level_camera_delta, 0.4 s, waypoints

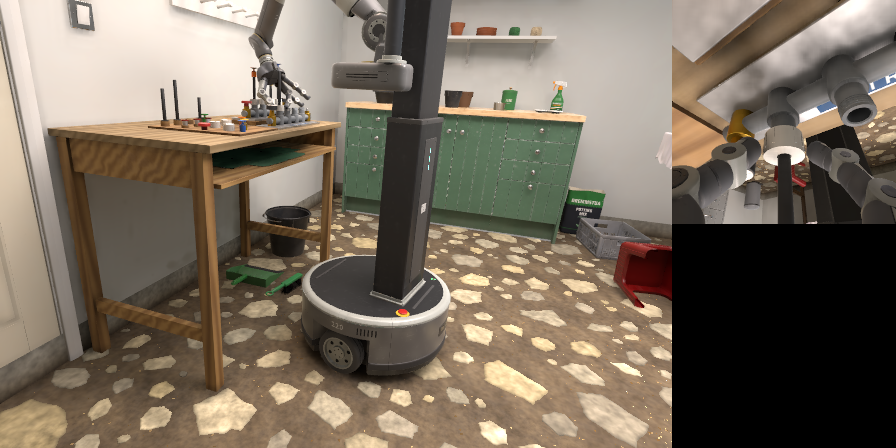R -232 69 1710, 32 87 -39, 83 -5 56, 42, tips 0 -34 176, 30 123 158, 0 32 178, -30 124 157. Base. Camera 999, 1 32 95, 100 -5 0

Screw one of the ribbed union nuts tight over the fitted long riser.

R500500500500501500490t500504500i500502499m500495500r500499501 B500500500
